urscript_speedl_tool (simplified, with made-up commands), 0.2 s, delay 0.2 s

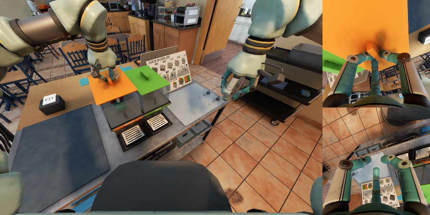R 249 252 309, 0 100 0, -96 0 29, 27, tips 0 -22 146, 19 10 146, -18 11 146. L -231 255 429, -19 94 28, -84 0 -55, 7, tips 0 16 146, 5 -8 143, -6 -8 143. Base. Camera 616, 0 72 69, 100 0 0

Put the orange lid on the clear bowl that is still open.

right: speedl(in_tool([0.001, 0.001, 0.000, 0.00, 0.00, 0.00]), a=5)
right: rq_move(205)
right: set_thumb([0.000, 0.000, 0.000])
right: set_index([0.000, 0.000, 0.000])
right: set_middle([0.000, 0.000, 0.000])
left: speedl(in_tool([0.000, 0.000, 0.000, 0.00, 0.00, 0.00]), a=5)
left: rq_move(229)
left: set_thumb([0.000, 0.000, 0.000])
left: set_index([0.000, 0.000, 0.000])
left: set_middle([0.000, 0.000, 0.000])
set_base([0.000, 0.000, 0.00])
